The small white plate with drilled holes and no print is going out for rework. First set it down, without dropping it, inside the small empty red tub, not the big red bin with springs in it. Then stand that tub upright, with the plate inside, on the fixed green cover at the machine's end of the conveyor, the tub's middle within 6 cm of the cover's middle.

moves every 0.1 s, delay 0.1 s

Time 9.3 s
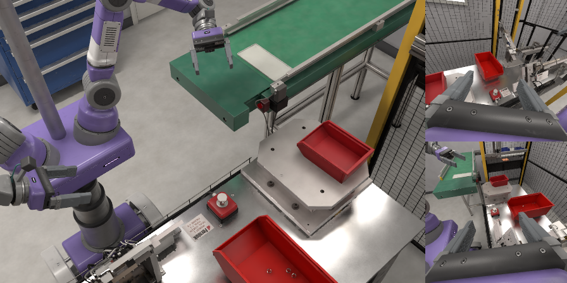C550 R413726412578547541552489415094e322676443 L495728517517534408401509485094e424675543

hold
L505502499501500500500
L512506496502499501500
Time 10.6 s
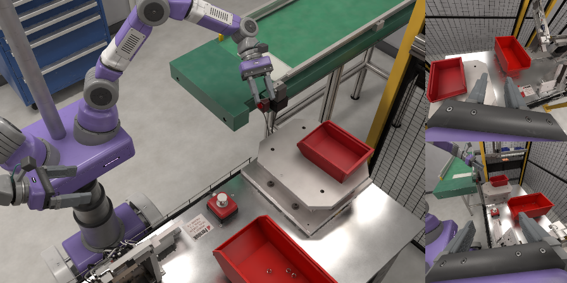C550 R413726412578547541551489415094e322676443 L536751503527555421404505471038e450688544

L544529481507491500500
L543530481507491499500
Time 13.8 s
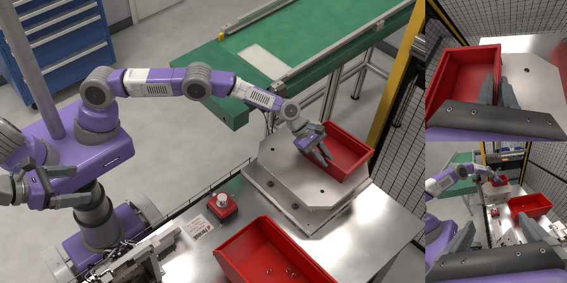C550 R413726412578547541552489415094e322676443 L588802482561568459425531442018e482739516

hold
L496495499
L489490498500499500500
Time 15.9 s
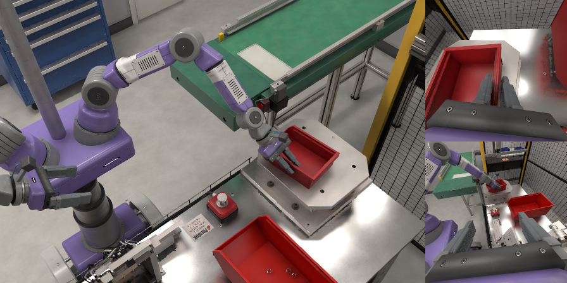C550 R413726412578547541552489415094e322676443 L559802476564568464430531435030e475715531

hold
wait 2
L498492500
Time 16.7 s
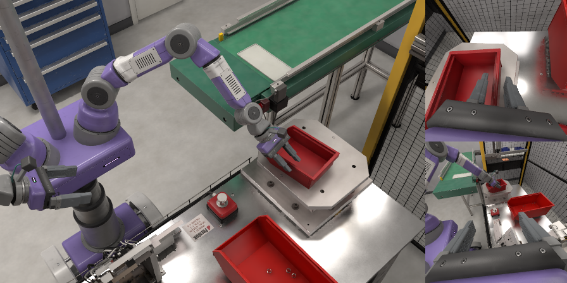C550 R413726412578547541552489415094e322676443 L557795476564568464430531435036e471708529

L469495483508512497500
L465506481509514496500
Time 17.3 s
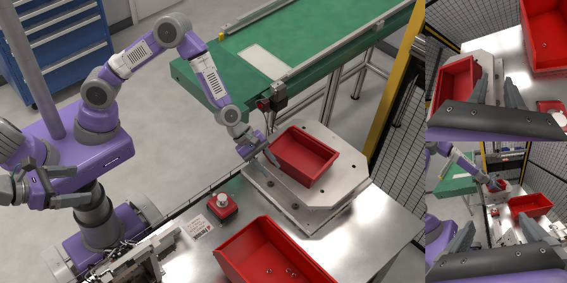C550 R413726412578547541552489415094e322676443 L537791465560569460421547461036e465700529

L461510482507516492540e500500498
L460511482505516492540
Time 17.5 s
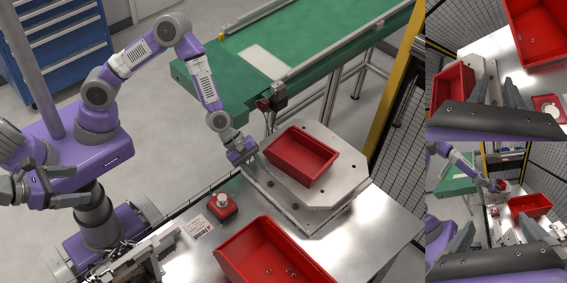C550 R413726412578547541552489415094e322676443 L529793461559568457419553473036e465700530

L459510481504516492540
L460511484503516491532
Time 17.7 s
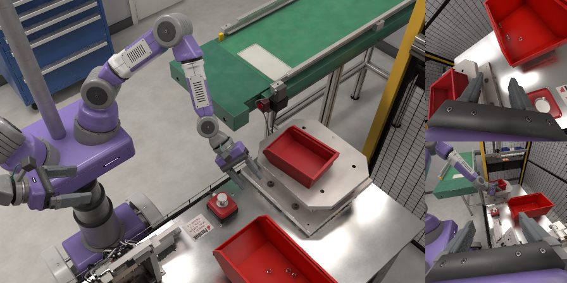C550 R413726412578547541552489415094e322676443 L520796457558567453420559485062e465700529

L460511485503516491500
L461512488502516492500
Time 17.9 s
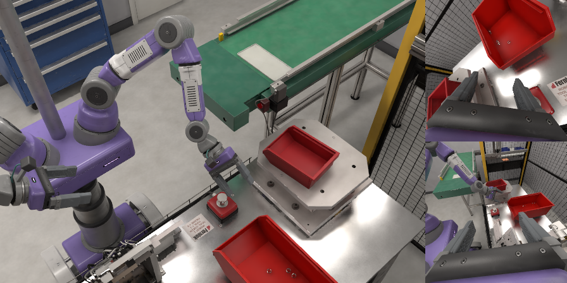C550 R413726412578547541552489415094e322676443 L512798453556564448423564497076e467702529

L463512490502516491500
L465514494502516491500
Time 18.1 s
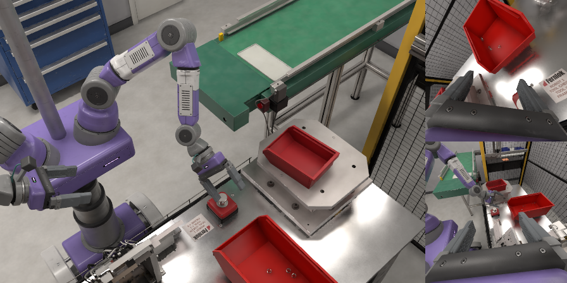C550 R413726412578547541552489415094e322676443 L503800450554562442428569507094e468704528

L465517497502516491500
L465520499502516490500
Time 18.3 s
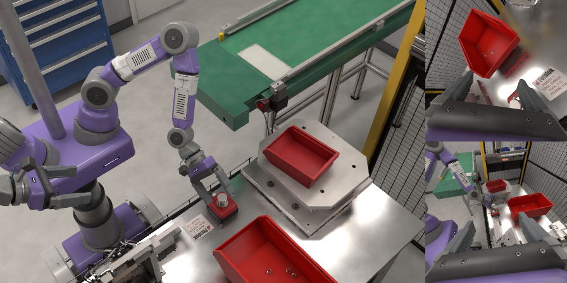C550 R413726412578547541552489415094e322676443 L496803449551559437434574516094e470707528

L463522500501516490500
L459524500501516490500
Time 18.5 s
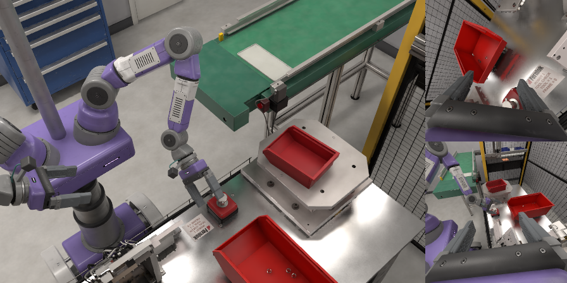C550 R413726412578547541552489415094e322676443 L488808448547557432443578525094e473712527

L455525500500515491500
L454522500499514493500
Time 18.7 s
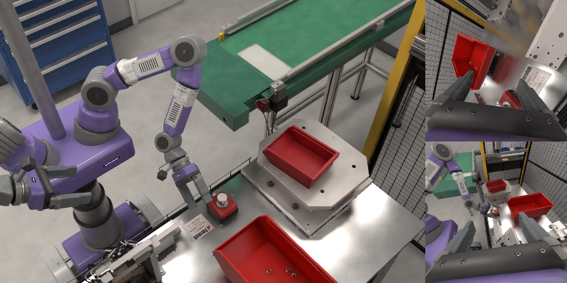C550 R413726412578547541552489415094e322676443 L479813448543554427452582532094e477719526

L456518501498513494500
L466513501499509496500
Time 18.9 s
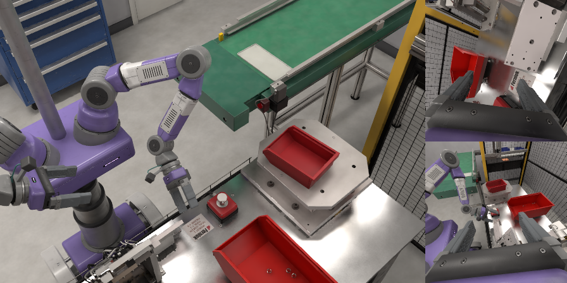C550 R413726412578547541552489415094e322676443 L469818448538551423461584537094e480727523

L477508501499506498500
L488503500
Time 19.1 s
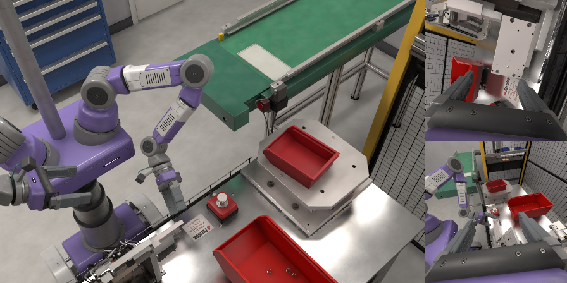C550 R413726412578547541552489415094e322676443 L461821448534549420466586538094e481734521

hold
L500500500
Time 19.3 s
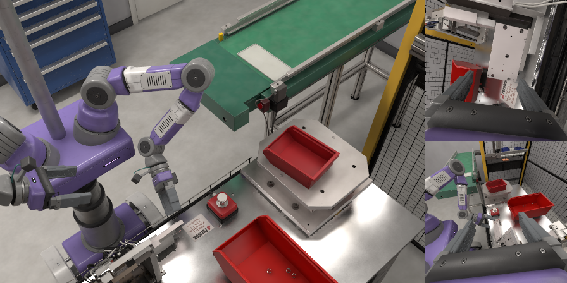C550 R413726412578547541552489415094e322676443 L458821448532548418468586539094e482736521

hold
L501501500500500499496
L502506497501498498500
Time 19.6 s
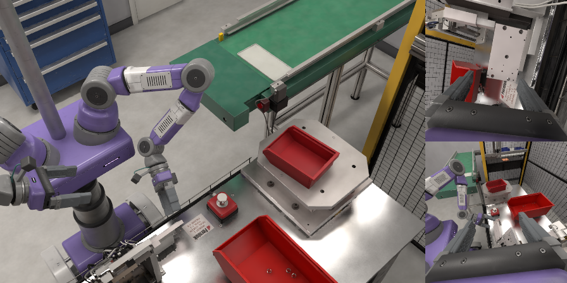C550 R413726412578547541552489415094e322676443 L458821448532548418468586539094e482736521

L502511494502496498491
L502514491502495497500
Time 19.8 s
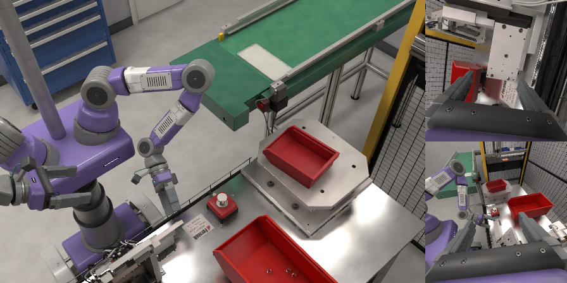C550 R413726412578547541552489415094e322676443 L459822448533548419469587539094e482738520

L504515490502494497500
L505513489502496498500
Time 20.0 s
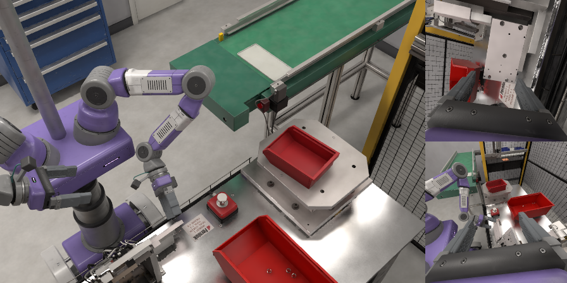C550 R413726412578547541552489415094e322676443 L459825446537549421469587539085e482742516

L505510490501498499500
L504506492
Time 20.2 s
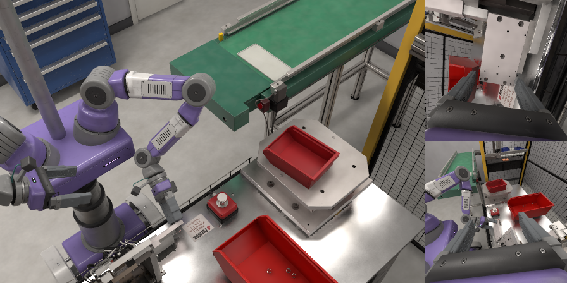C550 R413726412578547541552489415094e322676443 L460828443541549423469587539085e482745513

L502503495
L501501498
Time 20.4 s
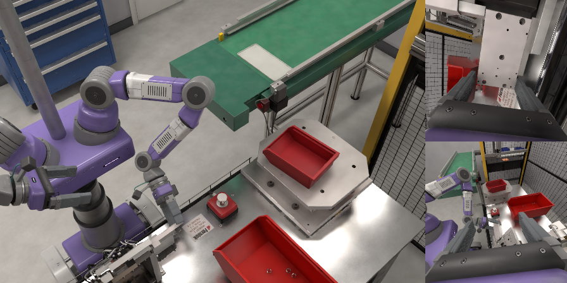C550 R413726412578547541552489415094e322676443 L461830442541549423469587539085e482747512

hold
L500500500500500500460
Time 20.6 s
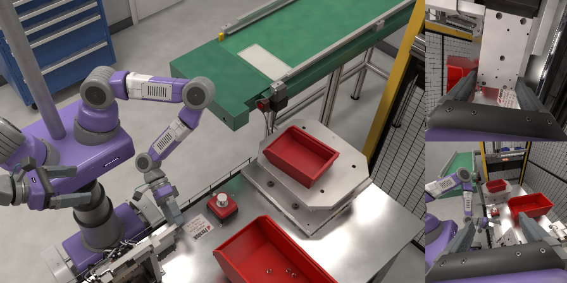C550 R413726412578547541552489415094e322676443 L461830441541549423469587539085e482747511

L500500500500500500460
L500500500500500500460
hold
L501500500500500500460
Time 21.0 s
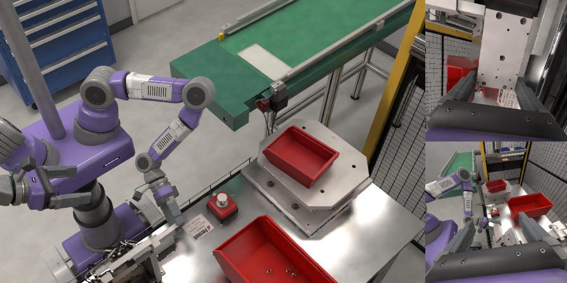C550 R413726412578547541552489415094e322676443 L461830441541549423469587539081e482747511

L501500500500500500490
L501500500500500500490
L500500500500500500490
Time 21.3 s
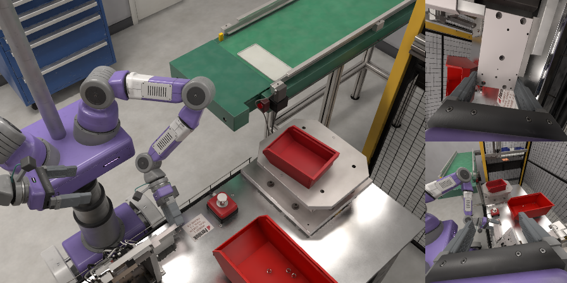C550 R413726412578547541552489415094e322676443 L462830441541549423469587539078e482747511

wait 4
L501491502
L503483506
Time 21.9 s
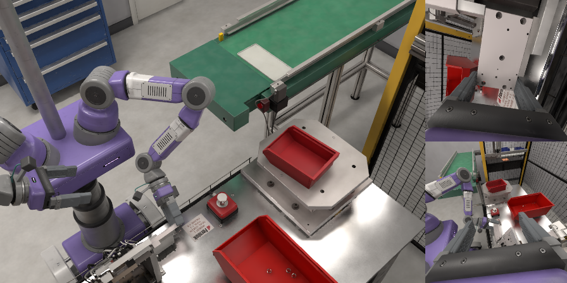C550 R413726412578547541552489415094e322676443 L462830441541549423469587539078e482747511

L506479511499501503500
L511476515497500508500
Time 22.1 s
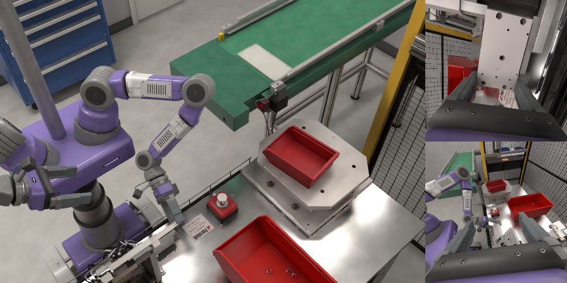C550 R413726412578547541552489415094e322676443 L462828443541551425470586542078e482743512

L518482526500500513500
L523485533502499517500
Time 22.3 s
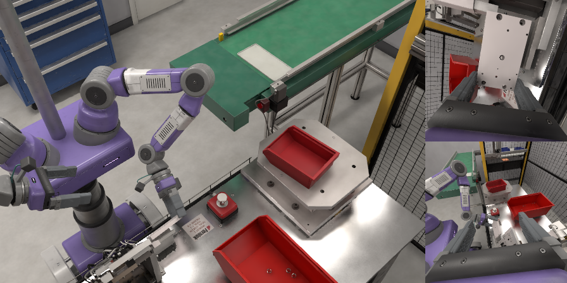C550 R413726412578547541552489415094e322676443 L464823446538552423465585540078e481735518

L528486537505497517500
L531486536507494516500
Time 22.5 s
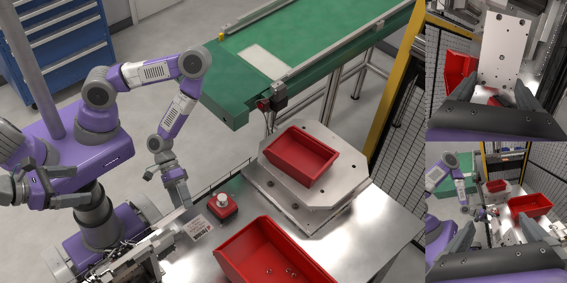C550 R413726412578547541552489415094e322676443 L469820453532557424455580541078e479725529

L535484529507490514500
L539482523506487513500
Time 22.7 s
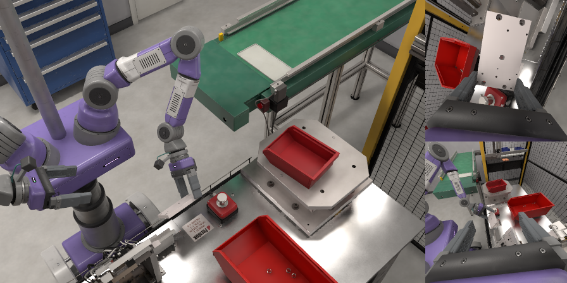C550 R413726412578547541552489415094e322676443 L475817461527564429445571543078e473714537

L542480516504486511500
L542478512503485510500
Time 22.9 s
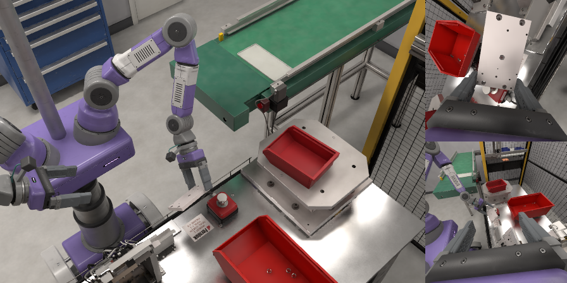C550 R413726412578547541552489415094e322676443 L483813466527571435434563541078e468706541

L540479509502484510500
L539480508501484510500
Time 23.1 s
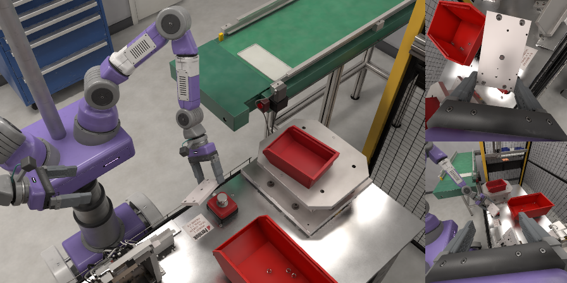C550 R413726412578547541552489415094e322676443 L493808469529574440425557534078e464701543

L537481509501484510500
L536482510501484510500
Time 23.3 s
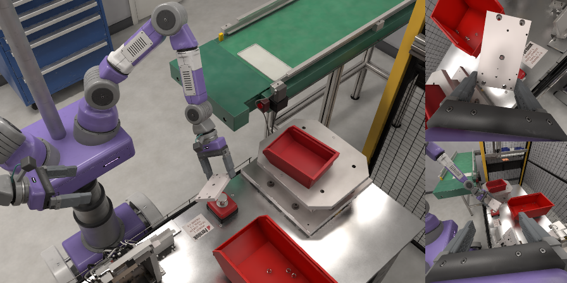C550 R413726412578547541552489415094e322676443 L501804471530577444417550525078e462699543

L534484512500485511500
L533485513500485511500
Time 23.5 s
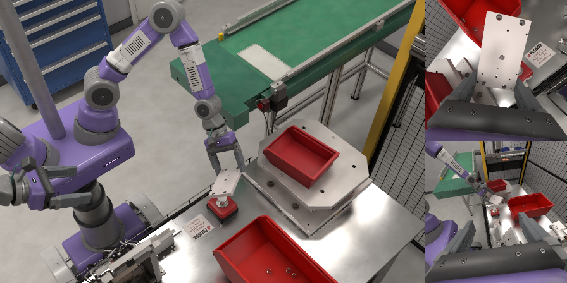C550 R413726412578547541552489415094e322676443 L509801474530580449411543515078e460697542

L532485515501485511500
L532485515501486511500
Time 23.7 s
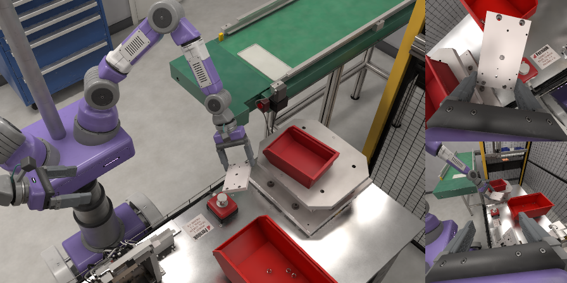C550 R413726412578547541551489415094e322676443 L516797477529583452407535505078e460696542

L531485516501485511500
L531486516501485510500
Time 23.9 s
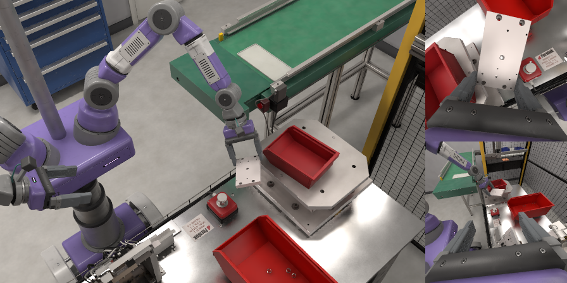C550 R413726412578547541551489415094e322676443 L523794480526586456404527495078e460696540

L531486514501485509500e508508493
L530487513501484509500e510510493
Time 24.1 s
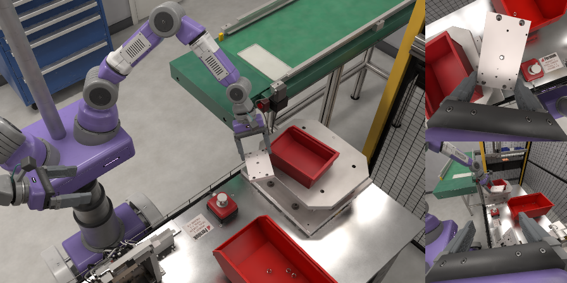C550 R413726412578547541551489415094e322676443 L529791484524588460403519485078e461697538

L528490513502483509500e512512490
L527492513502484508500
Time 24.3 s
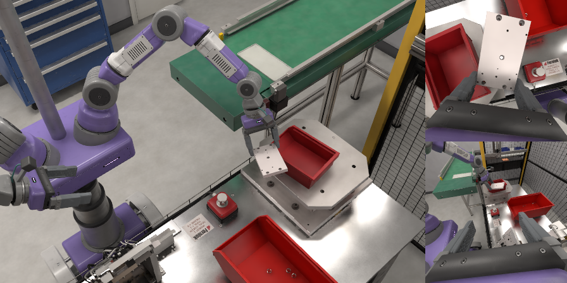C550 R413726412578547541551489415094e322676443 L536789487522591464404512473078e464699537

L526496513503484508500
L525499513504484507500
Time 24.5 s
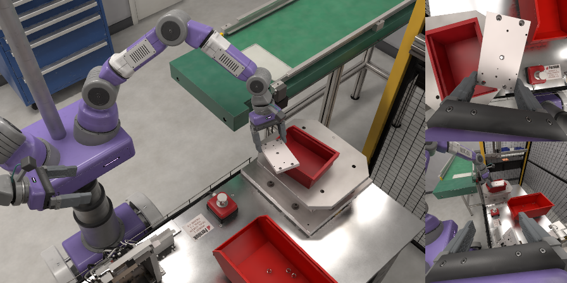C550 R413726412578547541551489415094e322676443 L542787490520593468408506462078e466702534

L522503513504484507500
L520505514505484507500
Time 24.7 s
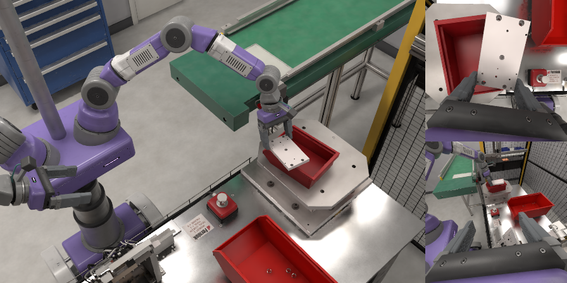C550 R413726412578547541551489415094e322676443 L547787493517595474413502451078e470706531

L517507514506485506500
L514508512506486505500
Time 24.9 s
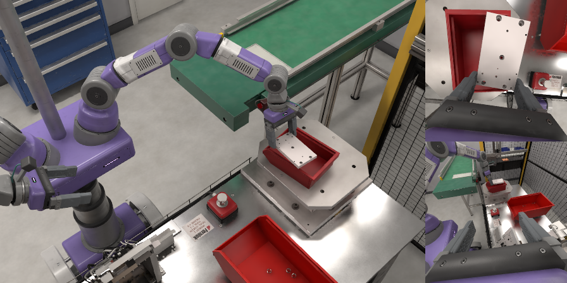C550 R413726412578547541551489415094e322676443 L551789496514597479420499440078e473712528

L509507509504489503500
L506504506503493502500
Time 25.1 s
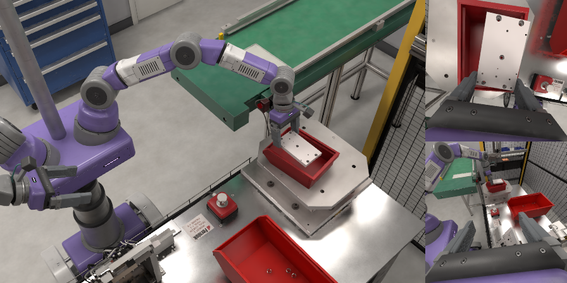C550 R413726412578547541551489415094e322676443 L554791499512598485427499432078e476717524

hold
hold
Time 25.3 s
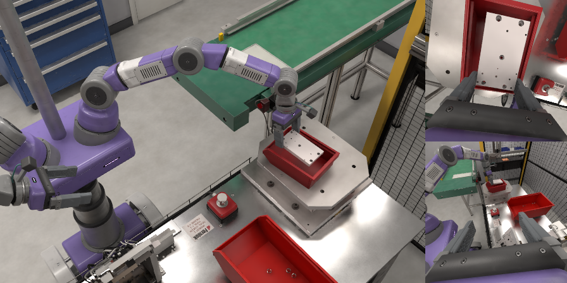C550 R413726412578547541551489415094e322676443 L555792501511599489431499428078e477720523

L500499500
hold
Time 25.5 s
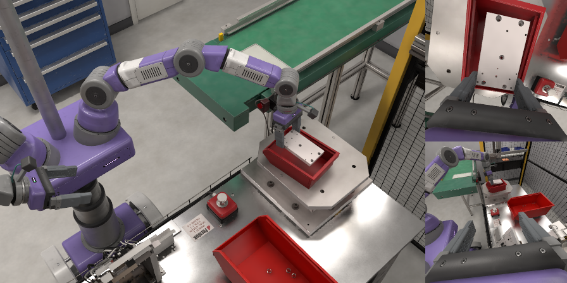C550 R413726412578547541552489415094e322676443 L556792501510599489431499428078e477721522

L500500500499500499500
L502504500498500497500
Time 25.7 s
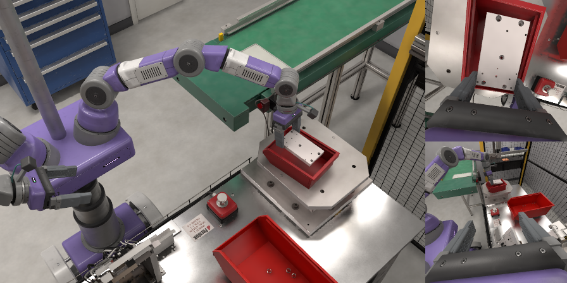C550 R413726412578547541552489415094e322676443 L555792501510599489431499428078e477720522

L503509501497500495500
L503516501497500494500
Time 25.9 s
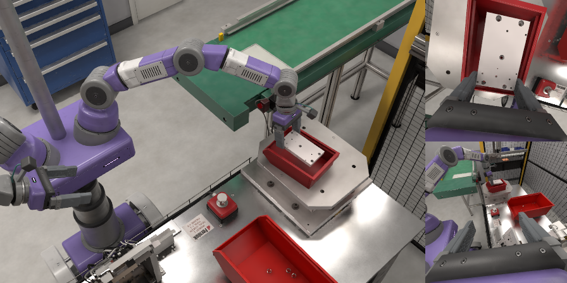C550 R413726412578547541552489415094e322676443 L556794501513598488431500428078e477720523

L502523501497500495500
L501528500
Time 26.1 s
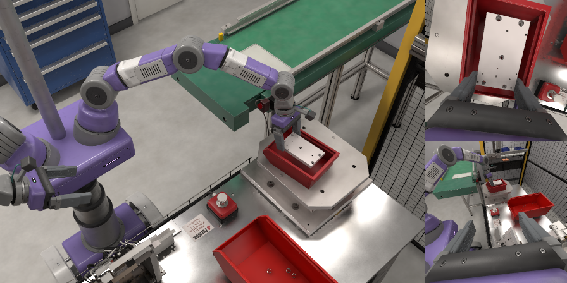C550 R413726412578547541552489415094e322676443 L557798501517598486431501428078e477719525

L501529500
L500525500
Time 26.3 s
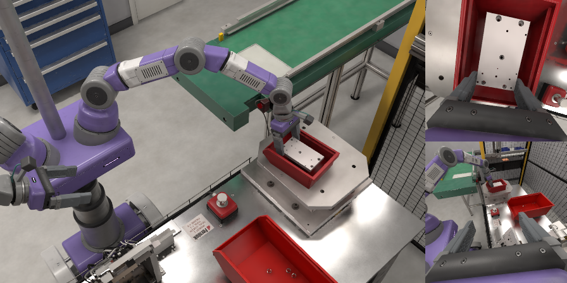C550 R413726412578547541552489415094e322676443 L557804501518597485431501428078e477721525

L500518500
L500510500
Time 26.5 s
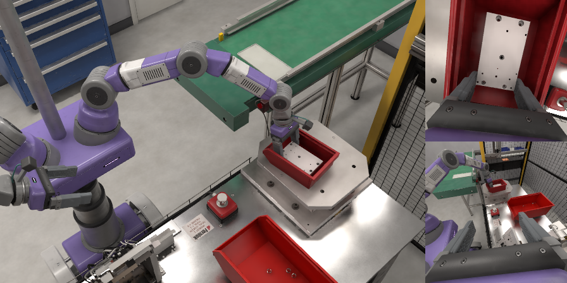C550 R413726412578547541552489415094e322676443 L557810501518597485431501428078e479724525

L500507500500500500514
L500503500500500500504
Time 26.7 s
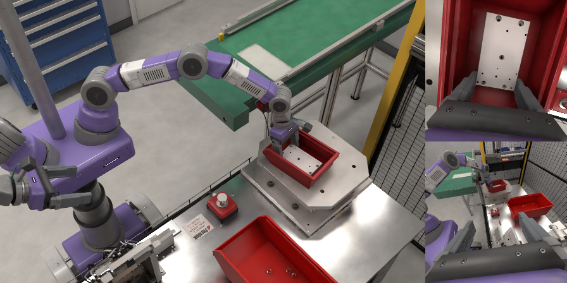C550 R413726412578547541552489415094e322676443 L557812501518597485431502428078e479725525

hold
hold
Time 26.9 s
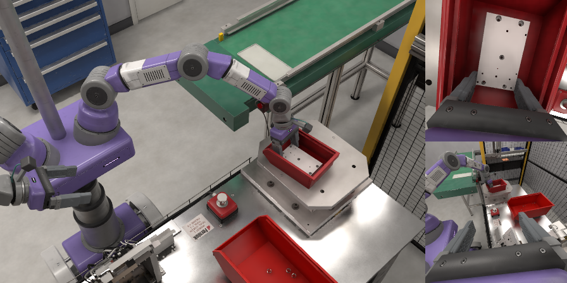C550 R413726412578547541552489415094e322676443 L557812501517597485431501428078e479726524

hold
hold
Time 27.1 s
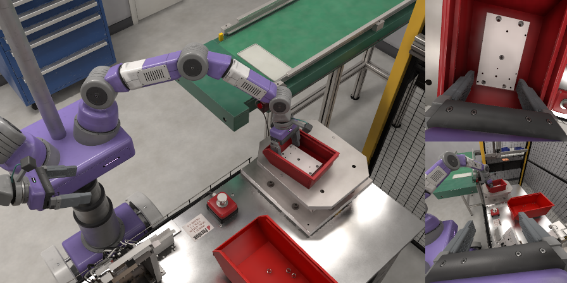C550 R413726412578547541552489415094e322676443 L557812501518597485431501428085e479726525

hold
hold
L500494501
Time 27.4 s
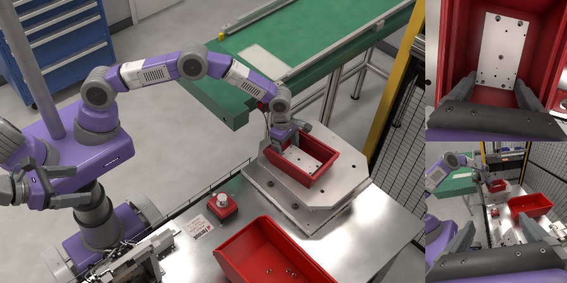C550 R413726412578547541552489415094e322676443 L557812501518597485431501428082e479726525

L500484501
L500471499e496486504
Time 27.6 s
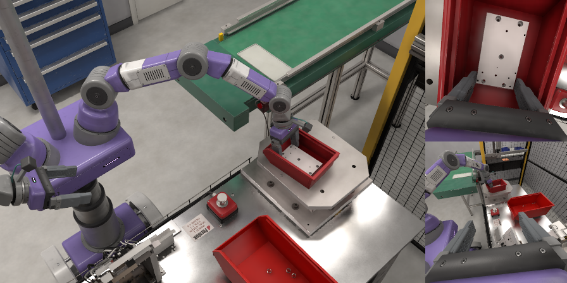C550 R413726412578547541552489415094e322676443 L557810501518597485431501428082e479725525

L500464499
L501463498499500498500
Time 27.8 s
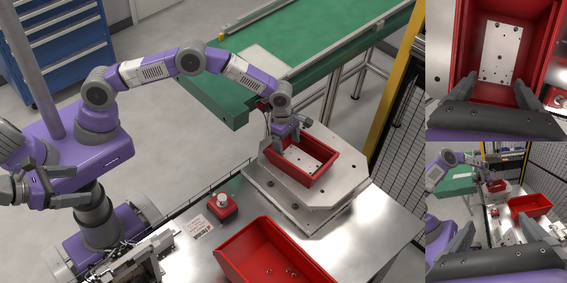C550 R413726412578547541552489415094e322676443 L557804501518597485431501428082e478722525

L501467493498501496500
L502478485496503492500
